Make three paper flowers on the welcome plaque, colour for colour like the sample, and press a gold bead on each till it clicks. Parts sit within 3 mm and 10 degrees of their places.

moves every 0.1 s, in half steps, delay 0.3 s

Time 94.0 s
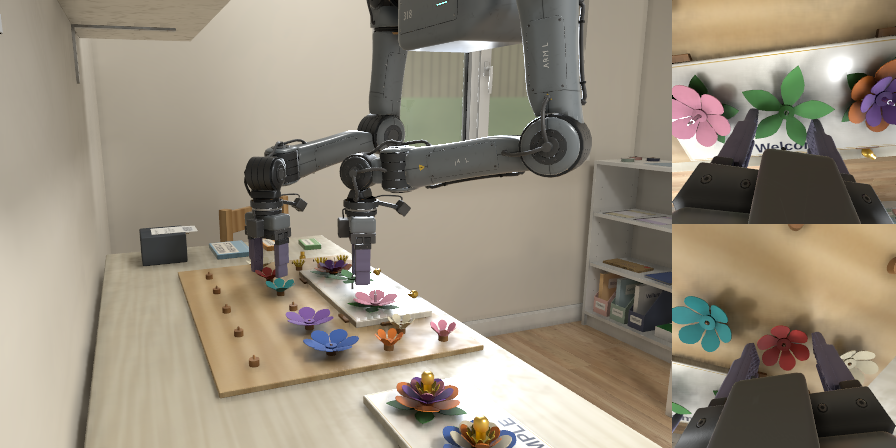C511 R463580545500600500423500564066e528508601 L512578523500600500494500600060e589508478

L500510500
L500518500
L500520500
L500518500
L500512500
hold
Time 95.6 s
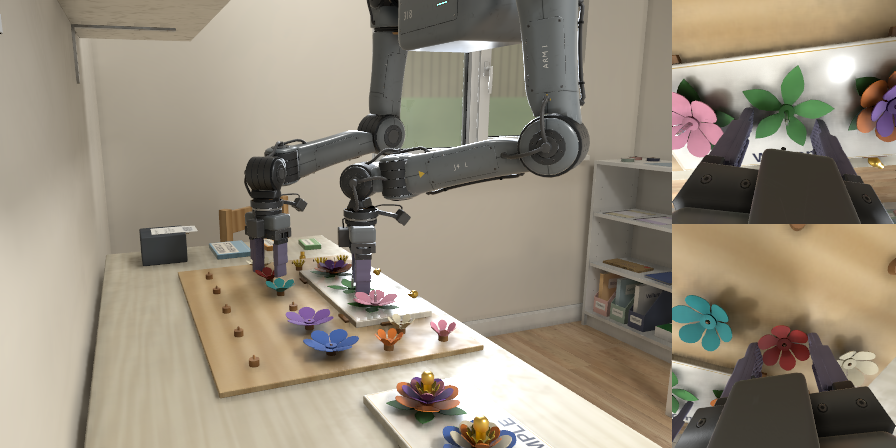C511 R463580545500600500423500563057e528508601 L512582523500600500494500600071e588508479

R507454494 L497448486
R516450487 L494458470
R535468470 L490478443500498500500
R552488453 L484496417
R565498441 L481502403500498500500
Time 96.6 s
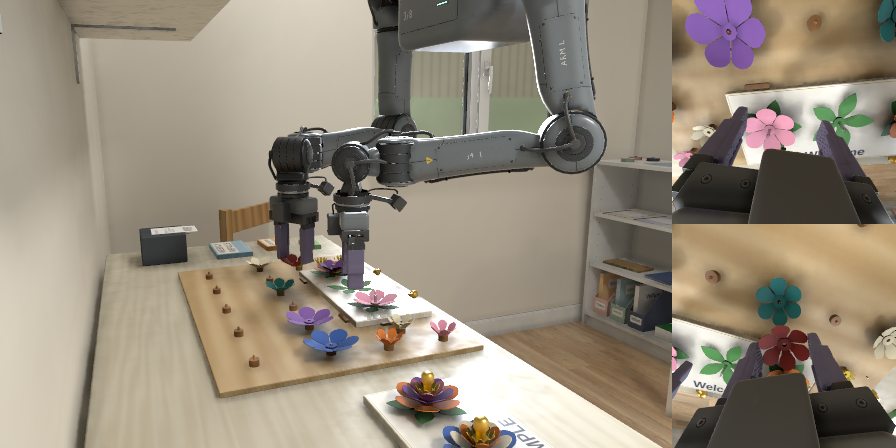C511 R480570530500600500423500563056e535509598 L507571497500600501492499600085e595507480

R576502435 L479502396500498500500
R574502434 L479502398498496499500
R575500432 L480502407
R573502436 L483504421
R560502448 L490516447500498500500
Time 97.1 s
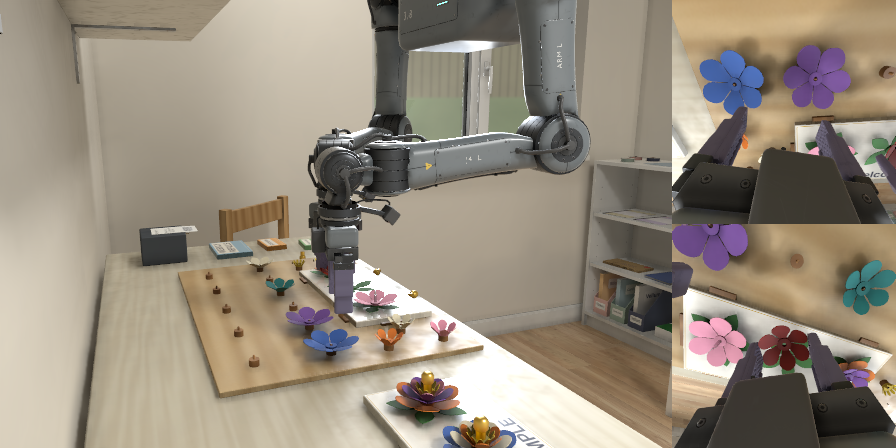C511 R501570512500600500423500563056e533509595 L501572468500600501489499599085e590508486

R545502461 L493526472
R523500479 L495520490
L500508496
hold
hold
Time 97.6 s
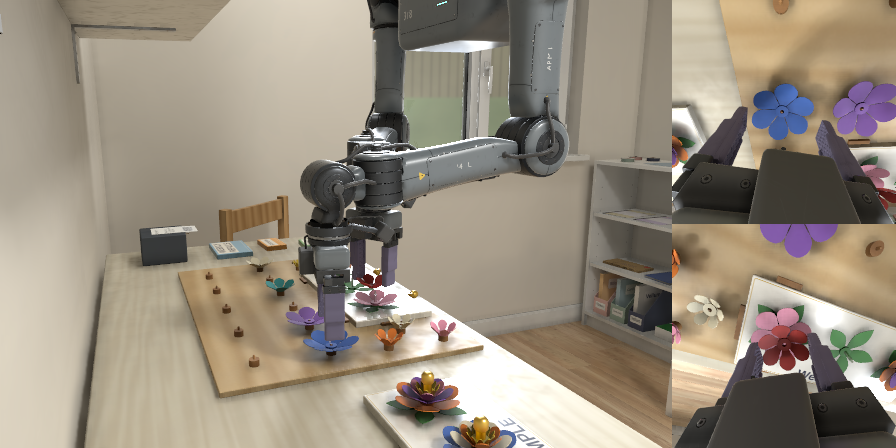C511 R517571497500600500423500563056e531508586 L498576453501600501487499599085e581509485

hold
R500506500496500505500 L500504500
R502512501491500507500 L500510500
R501516503 L502514501
R500516500 L500514500
R501512498 L501514498
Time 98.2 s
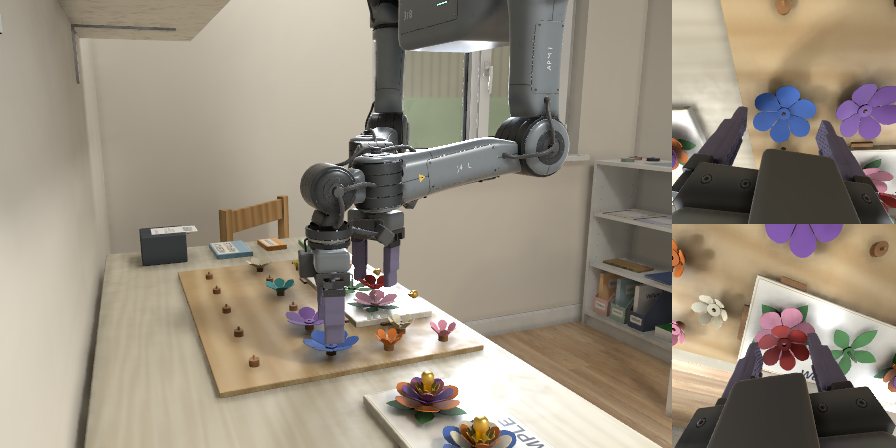C511 R517571497499600499423500563056e530508586 L498576453500600500487500599085e581509485

R498506499 L500514500
R498504499503500497500 L499512502
R500504500508500495500 L500508500499498502500
L501504498
L502502501500500500500
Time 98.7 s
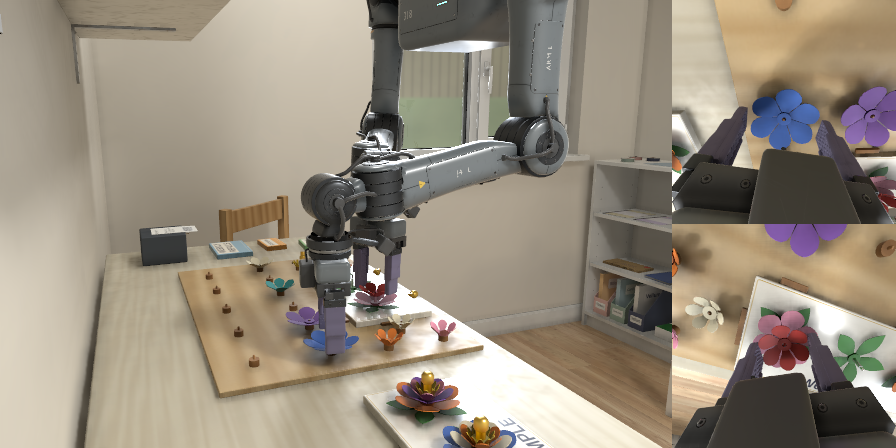C511 R518575497497600496423500563056e528508588 L498580453501600500487500599085e581509485

hold
R500500500501500498500
hold
hold
R500508500
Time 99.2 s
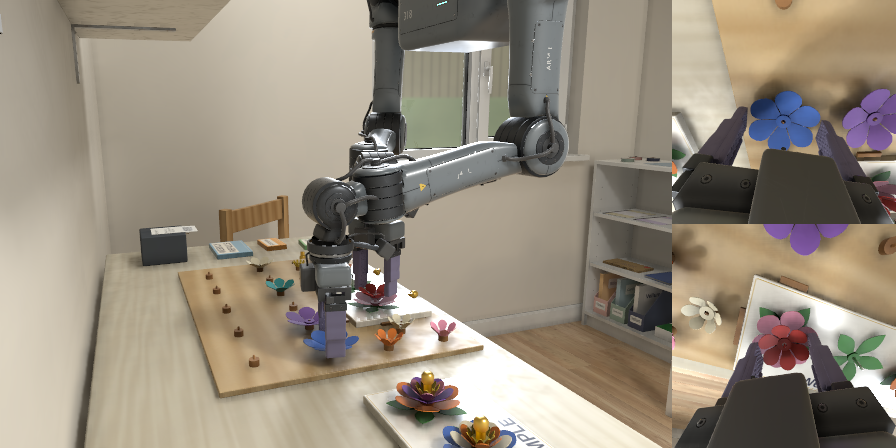C511 R518575497499600500423500563056e529507585 L498582453500600500487500599085e581509485

R500516500500500500509 L500500500500500500491
R500512500
R500504500
hold
hold
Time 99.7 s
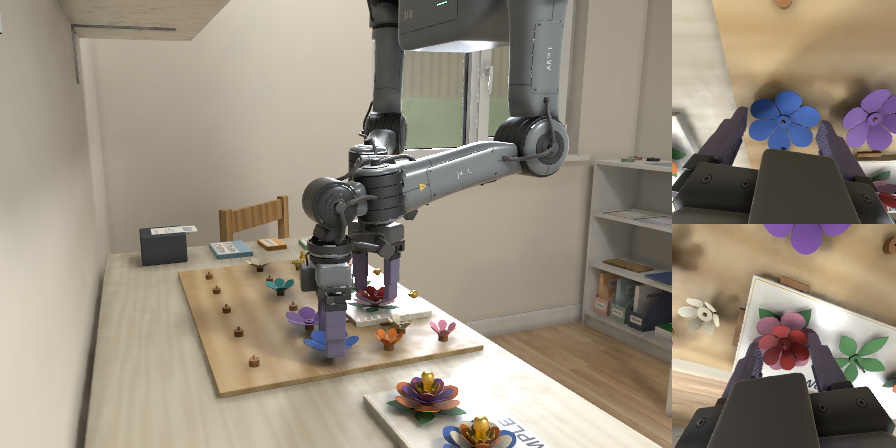C511 R518577497500600500423500563056e529507585 L498582453500600500487500599085e581509485

hold
R500496500 L500498500
R497478501 L500484500
R493462506 L500468500
R481468521500498500500 L500454506
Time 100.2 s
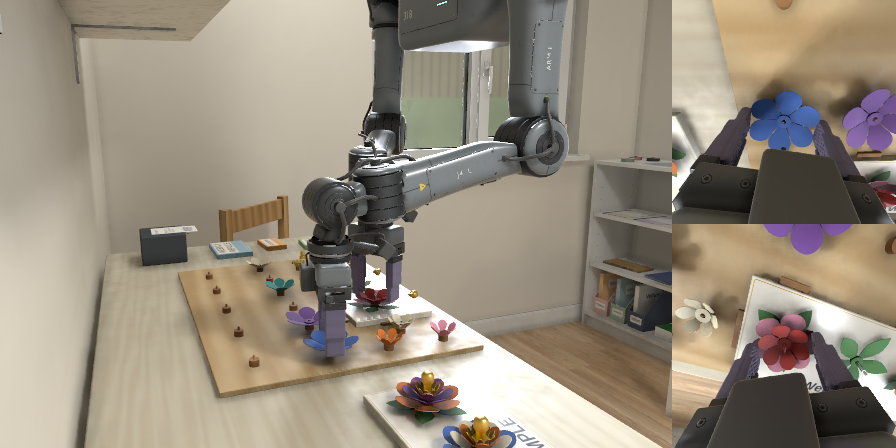C511 R518577497500600500423500563065e529507585 L498582453500600500487500599077e581509485

R466482539500494500500 L504450518
R451494556500492500500 L506468545500496500500
R440500567500492500500 L509488567501492498500
R436502574500492500500 L511498583501492498500
R434500573500492500500 L514502593500492500500
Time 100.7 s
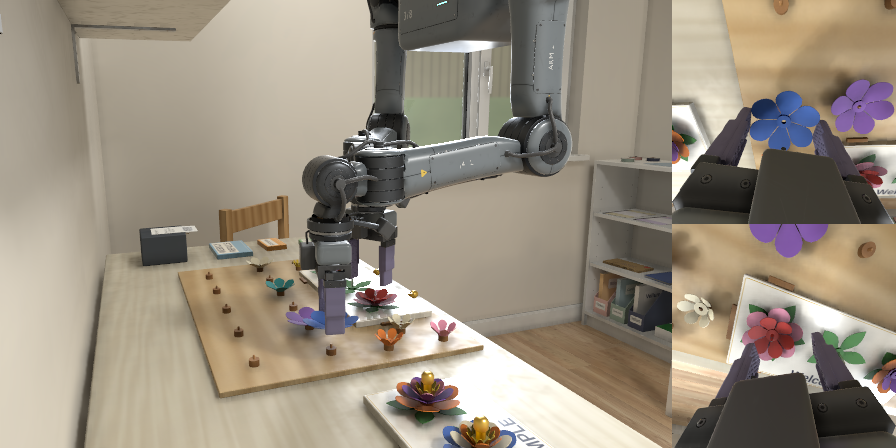C511 R513571502500600500421500562065e532508589 L498572454500600500487500599077e583508486

R434500573502492501500 L516504598500490500500
R433502575501490503500 L515502597500490500500
R431502575499490502500 L512502599500492500500
R432502573500492500500 L514502599502492501500
R434502573500492500500 L515502597502490501500
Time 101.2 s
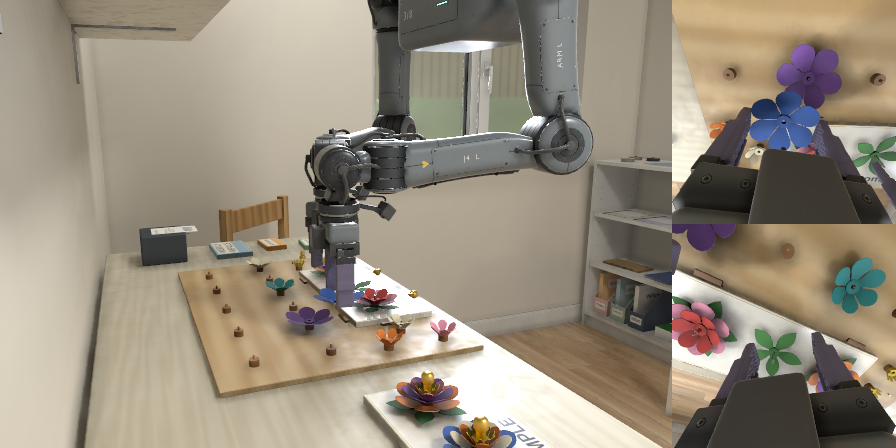C511 R496571521500600500417500555065e536509600 L502571478500600500478500598077e591508484

R434500573502492501500 L513502597500490500500
R433500575502492501500 L513502597500492500500
R431500575500492500500e490502486 L512502592502492501500
R434502573500490500500e483502483 L512502577503494499500
R435500572502490501500e477502487 L508500559501496498500
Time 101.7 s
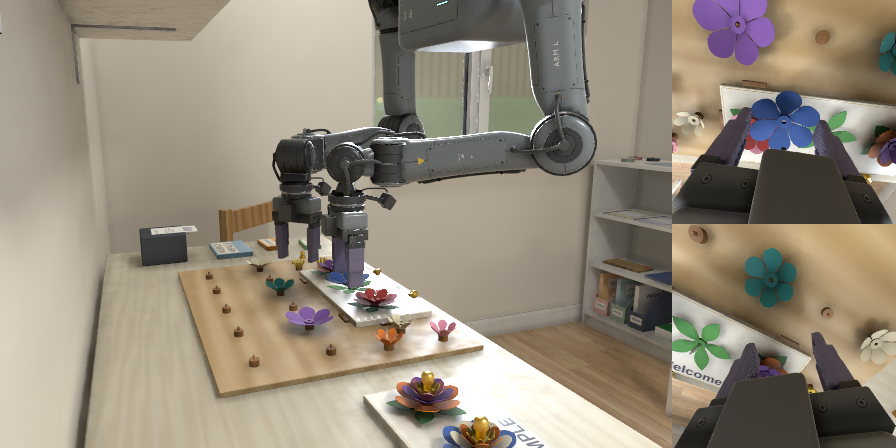C511 R477571542500600500412500548065e540508603 L505571505500600499470501595077e591507478

R442502564502492501500e475502493 L505500532500498500500
R452504554500494500500e473500498
R469518537500496500500
R481526521
R492520510
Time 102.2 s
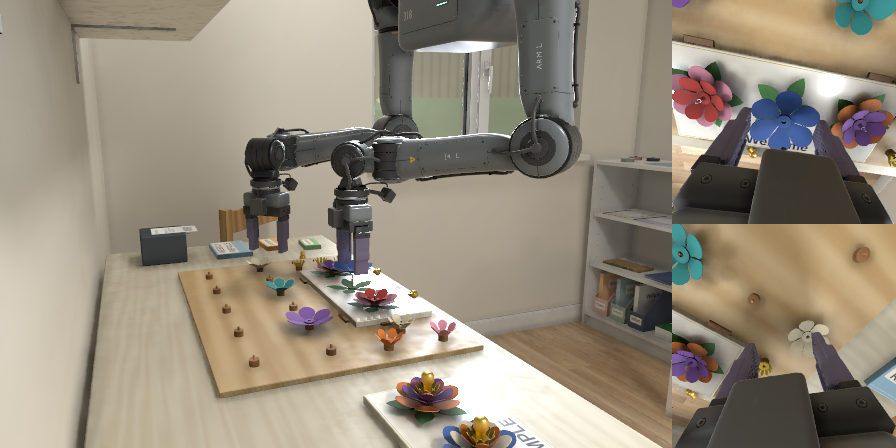C511 R459571562500600500408500540065e535509599 L508572523500600499465501594077e585508478

hold
hold
hold
hold
R500504500 L500506500498500506500
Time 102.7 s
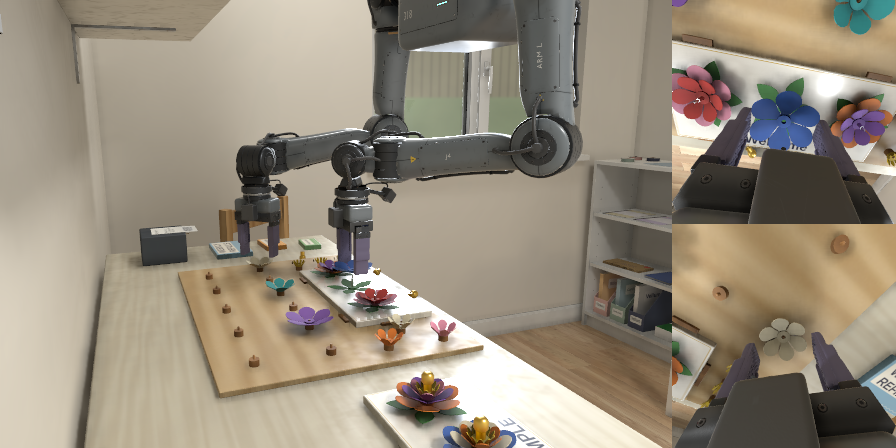C511 R454576568500600500408500538065e531508602 L508572523500600500465500594077e585508478

R501508498 L500512500496500509500
R501512498 L501516498497500507500
R500512500 L500516500
R500512500 L499512502
R500512500 L497504501501500498500
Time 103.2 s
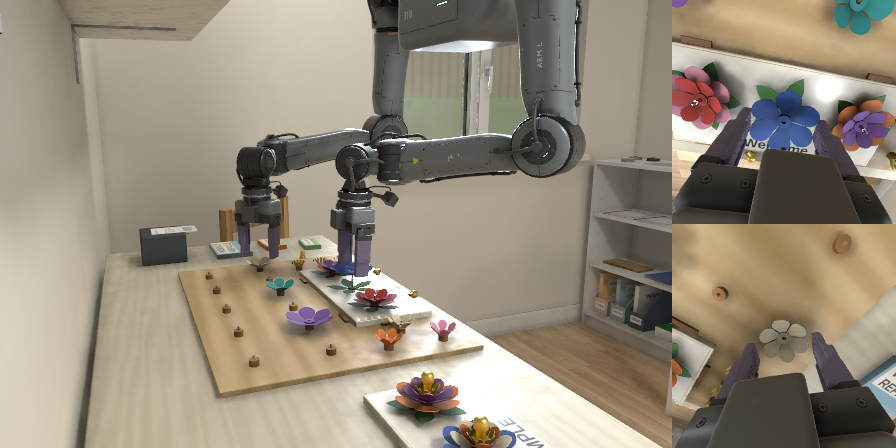C511 R455577567500600500408500538065e530508603 L508574523496600498465500594077e585508476

R500510500 L498502499502500494500
R500506500 L500504500504500491500
R500504500
hold
hold
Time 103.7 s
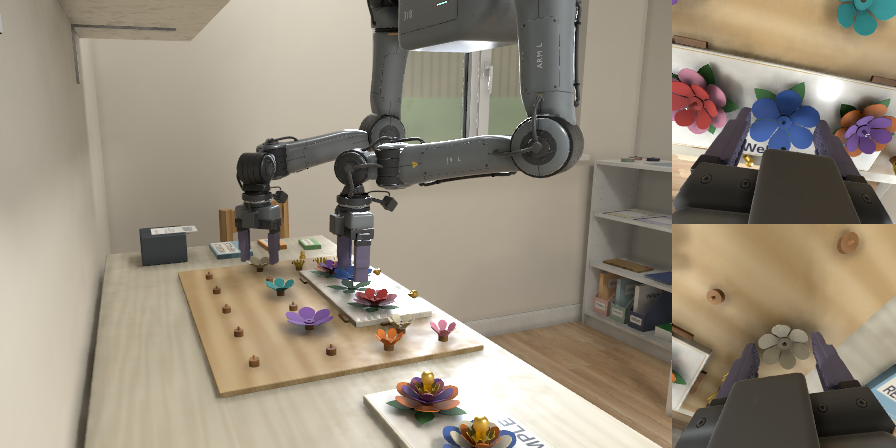C511 R454580567500600500408500538065e529508606 L508576523498600499465500594077e585508478

hold
L498514499
R500500500500500500491 L500526500500500500509
L502518501
hold
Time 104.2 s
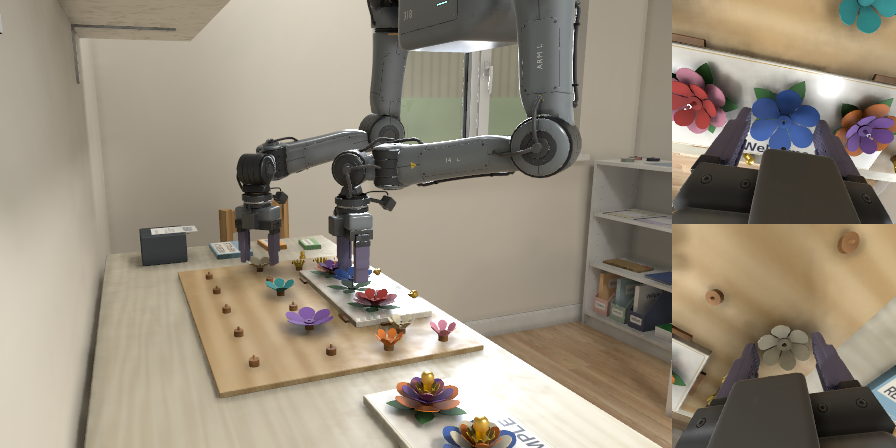C511 R454580567500600500408500538065e528508606 L508576523500600500465500594077e585508480

hold
hold
hold
R500496500 L500496500
R500480500 L500476500
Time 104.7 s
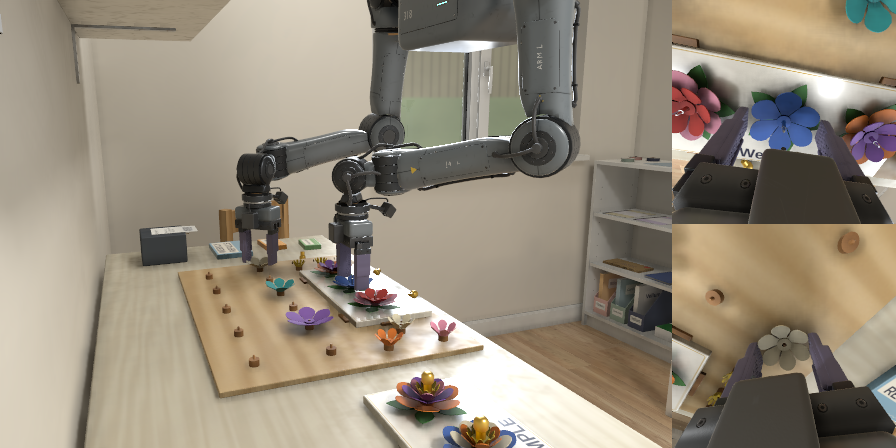C511 R454580567500600500408500538057e528508606 L508580523500600500465500594086e586508481

R501462498 L500458496500500500464
R510452491 L501460479
R522452482500502500500 L506472462501502498500
R544472463500508500500 L514486439501506498500
R565492446500512500500 L518498419500508500500
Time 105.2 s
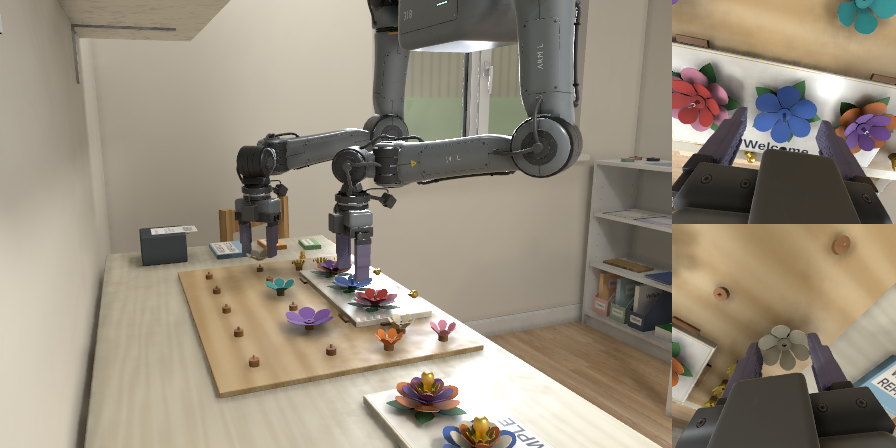C511 R455575567500600500408500538057e531508603 L508574522500600500465500594086e586508479

R580502436500512500500 L520502407500508500500
R583502433500512500500 L519502405498508499500
R582502430500514500500 L517502404497508501500
R583504428500514500500 L515502403499508502500
R584504431500514500500 L517502404500508500500
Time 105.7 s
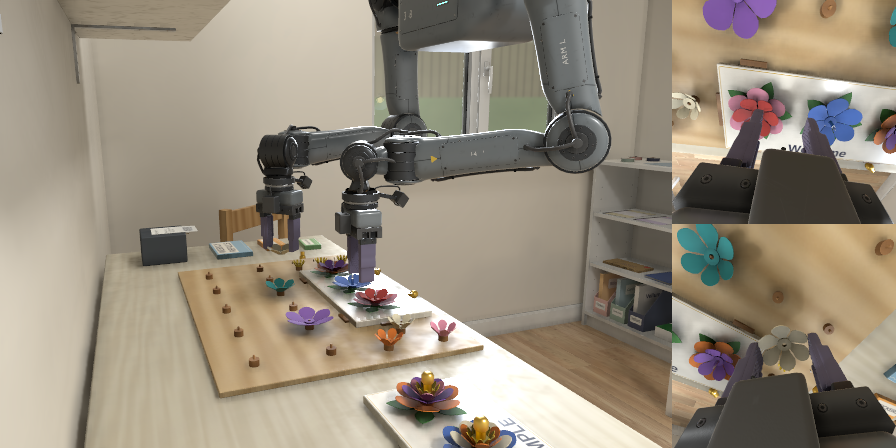C511 R471570554500600500411500546057e541508600 L512571502500600501471500596050e597506477

R584504431498514499500 L516500406500508500500
R584502431498512499500 L517500404498508499500
R581502432501512498500 L519502405498508499500
R567502442501510498500 L517504415500508500500
R550502457498508499500 L513506430500506500500
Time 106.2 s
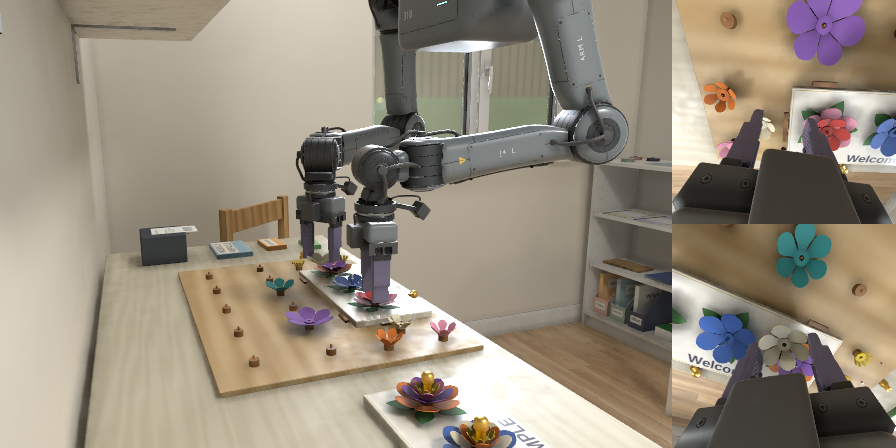C511 R494570535499600500418499558057e542508608 L517571476500600501478499598050e606504487

R527500478 L506518455498504499500
R509500493 L503526475
L502518490
L501506498
hold
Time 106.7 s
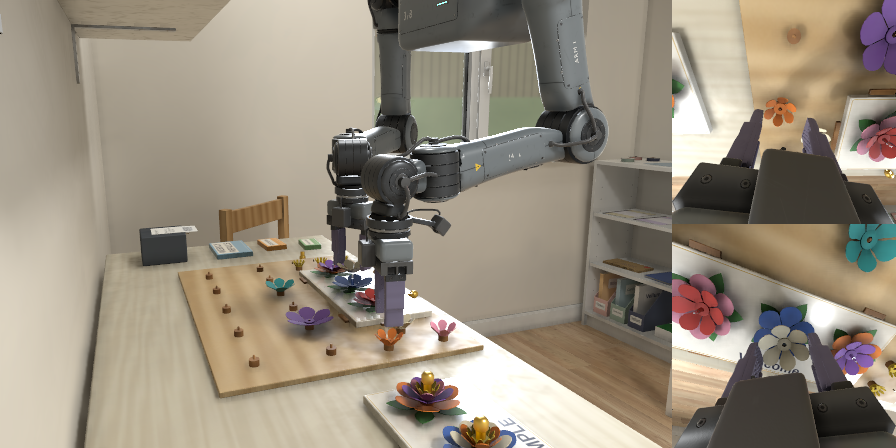C511 R508571523500600500423500564057e538508607 L520574457500600500484500599050e601504495

hold
hold
R500504500496500505500 L500504500
R500512500491500507500 L500508500500502500500
R499516504 L499510502500504500500
R501518503 L498512499500504500500
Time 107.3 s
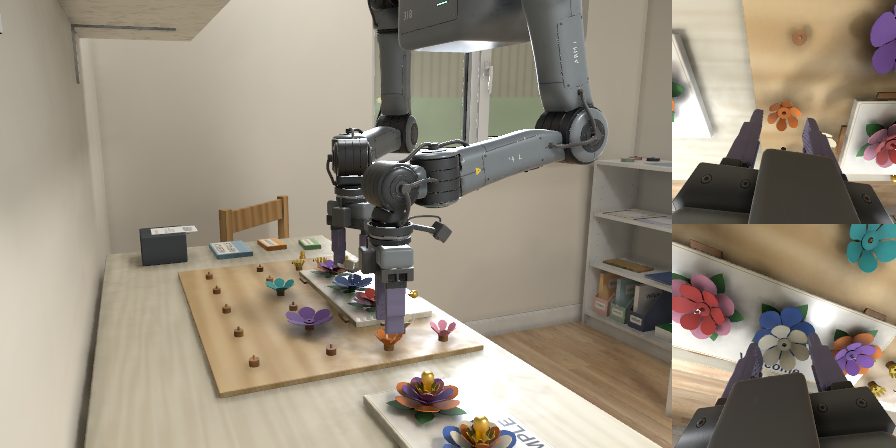C511 R508571523500600500423500563057e538508607 L521576456500600500484500599050e601505494

R501512498 L499512497
R499506497 L500512500
R498504499505500498500 L499510502
R500504500508500495500 L500508500
hold
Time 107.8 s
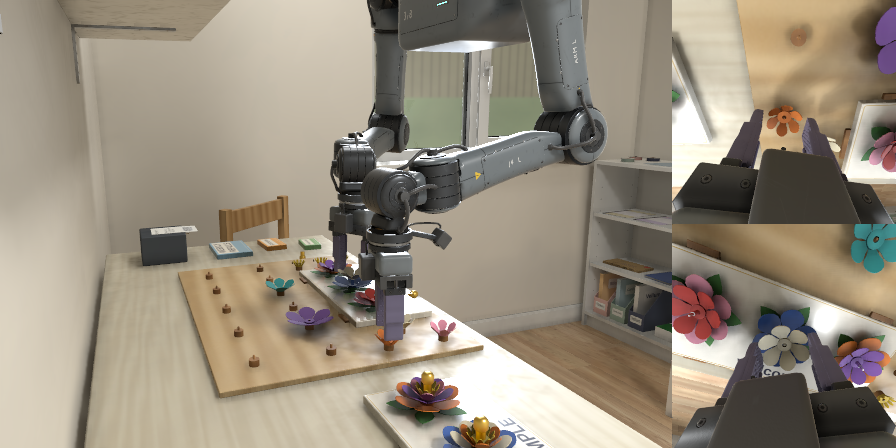C511 R508574523497600496423500563057e533508611 L520579456501600500487500599050e600505494

hold
R500500500501500498500
hold
hold
hold
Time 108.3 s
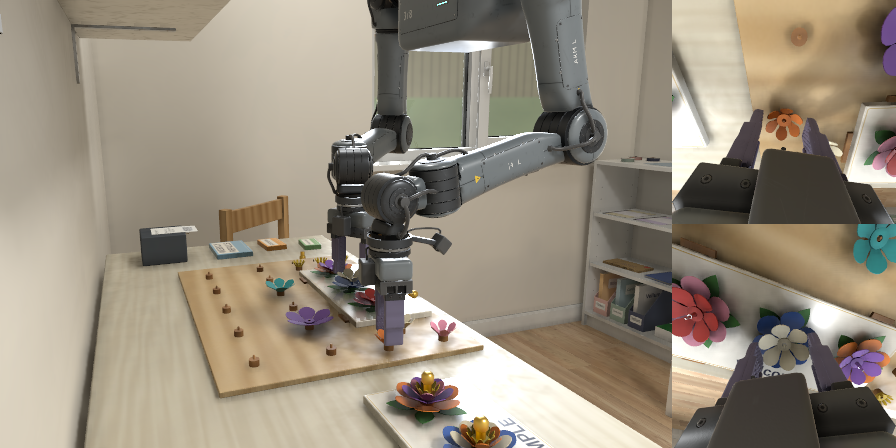C511 R508575523499600500423500563057e535508608 L520581456500600500487500599050e600505493

R499510502
R499516502500500500509 L500500500500500500491
R500512500
hold
hold
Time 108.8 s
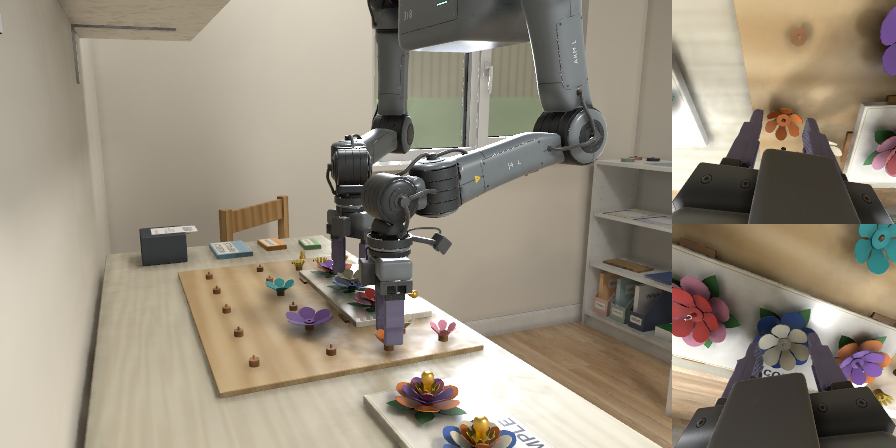C511 R508576523500600500423500563057e535508607 L520580456500600500487500599050e600505493

hold
hold
R500496500 L500496500
R501478503 L500480500
R500460511500500500472 L499464502
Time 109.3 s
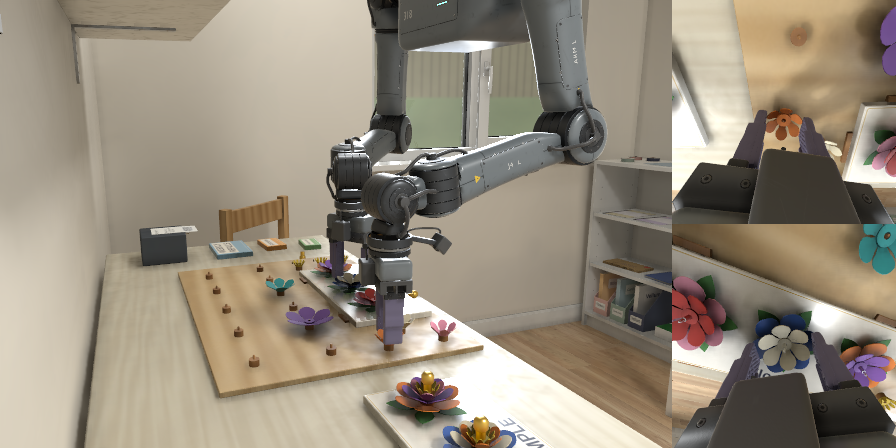C511 R508578523500600500423500563066e534508607 L520581456500600500487500599041e600505493

R498466533 L498452512
R495484560 L496452528500498500500
R493496587 L491470557500494500500
R492502602 L485490580500492500500
R492502606 L481502595502490501500
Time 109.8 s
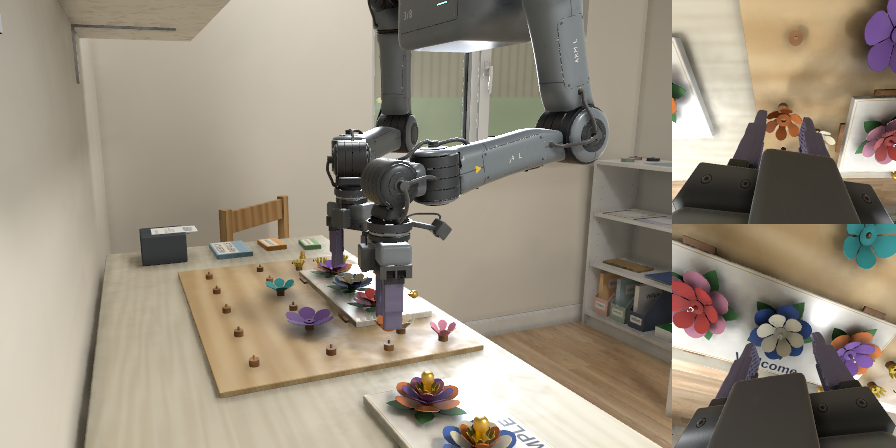C511 R507571526500600499423500563063e539508609 L520573457500600500487500599041e602504494

R492502606 L478504603502490501500
R492502606 L479502607500490500500
R491502603e553472535 L481502606500490500500
R490502595 L481502606502490501500
R492506583 L479502606502490501500
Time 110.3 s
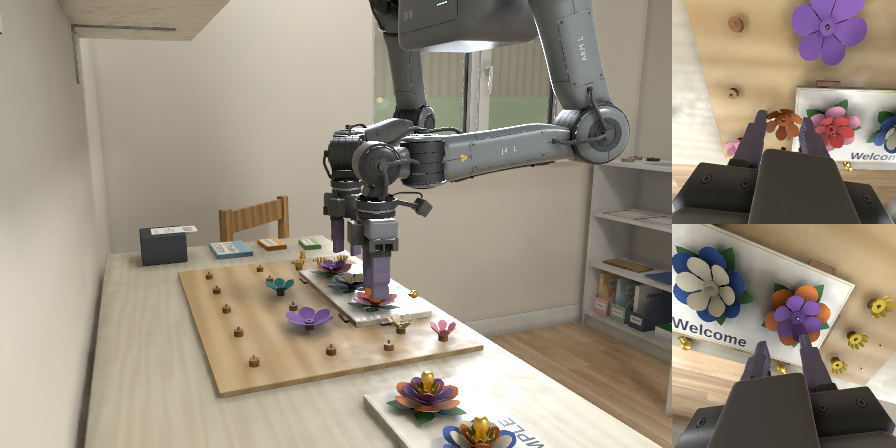C511 R505571553500600499423500563038e553502627 L516570479500600500479500598041e606504485

R496518556 L479502606500490500500
R497528531 L480502604500490500500
R496520511 L480502587502492501500
R499506504 L488500566503494499500
L495500535
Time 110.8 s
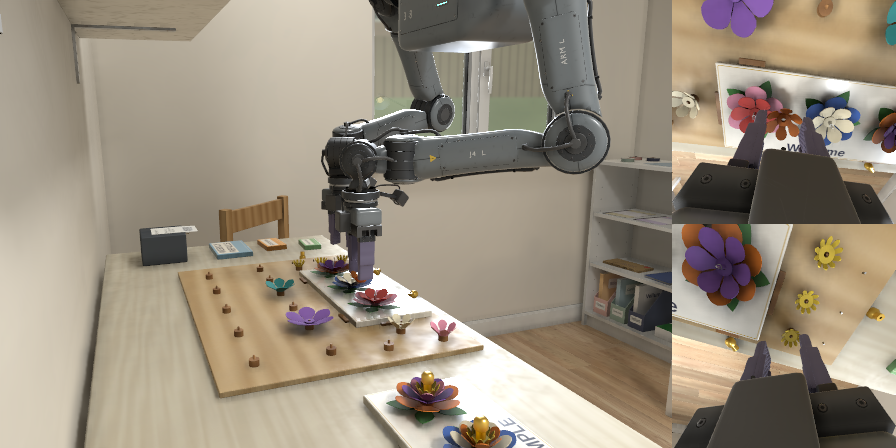C511 R504573577500600500423500563038e564495634 L511571509500600499469501595041e594507475

hold
R501500498
hold
hold
R500502500500506500500 L499504502498500506500
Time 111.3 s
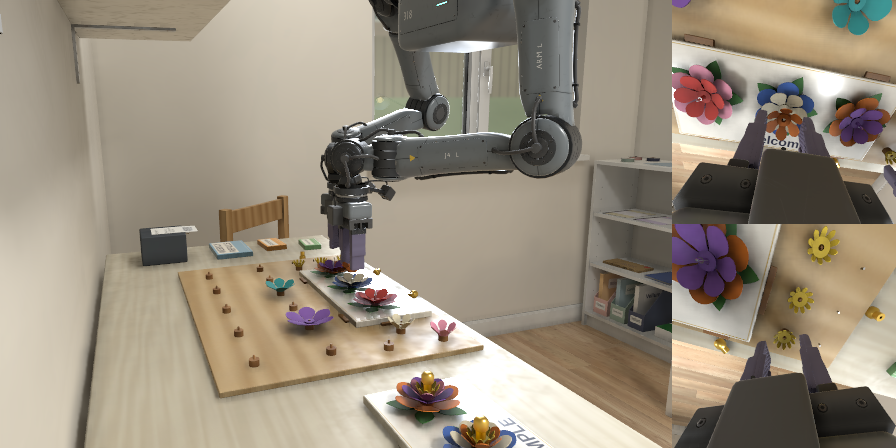C511 R503576579500600500423500563038e562494637 L508571523500600500465500594041e585508478

R500506500500512500500 L501512503496500509500
R500508500500518500500 L503516499497498507500
R499510502500522500500 L503516499
R499510502500524500500 L500512500500500500500
R499510502500522500500 L497506501
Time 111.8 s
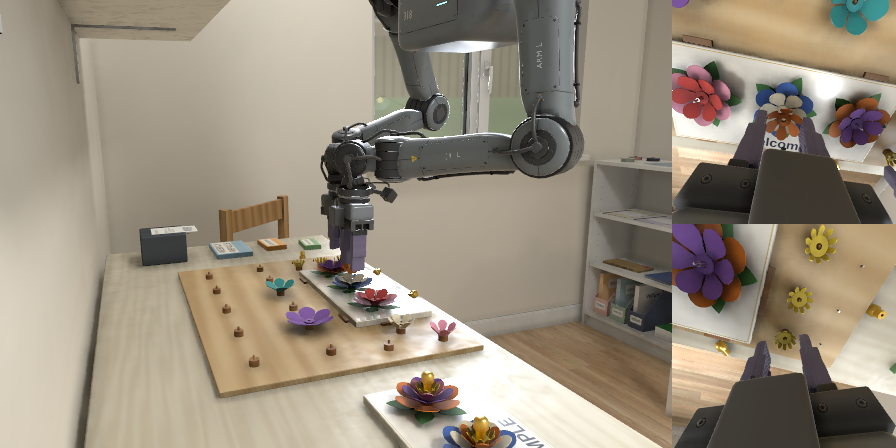C511 R503576578500600500426500567038e562494637 L508572524497600499465500594041e585508476

R500512500500514500500 L498502499502500494500
R500516500500508500500 L498504499504500491500
L499502502503500493500
hold
L501500498
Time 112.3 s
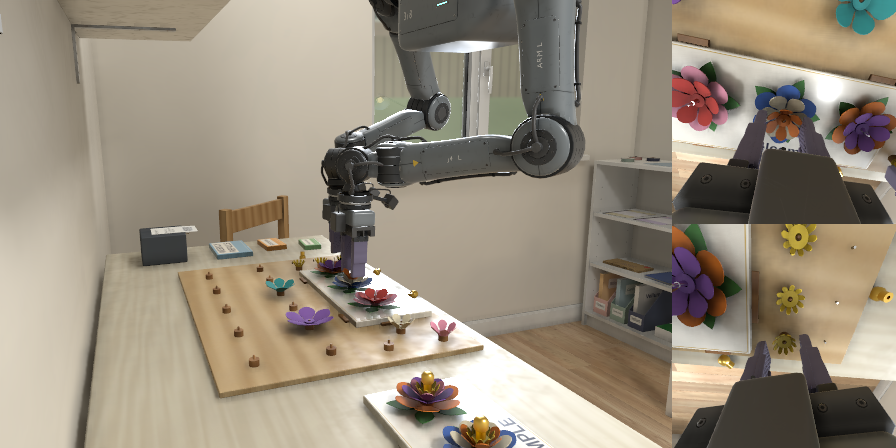C511 R503579579500600500440500580038e562494637 L508575523497600499464500593041e585508477

hold
hold
R500502500 L500504500
R500502500500500500491 L500508500500500500509
hold
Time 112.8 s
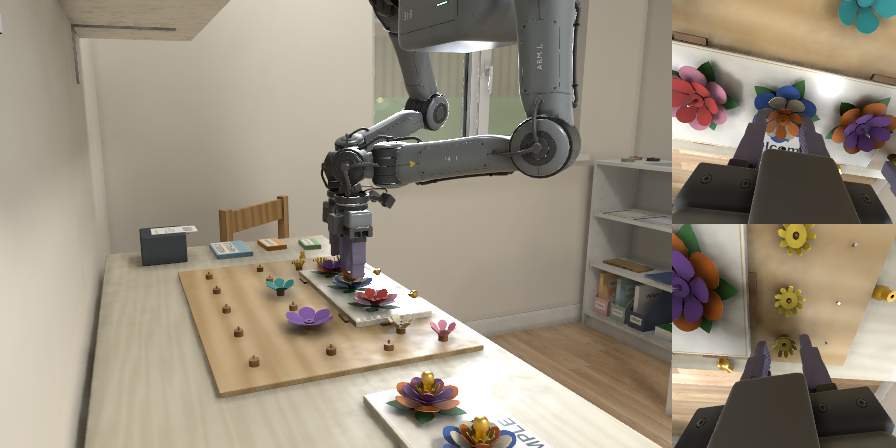C511 R503581579500600500441500581038e561494637 L508575523501600500464500593041e585508480

hold
hold
hold
hold
R500496500 L501498498
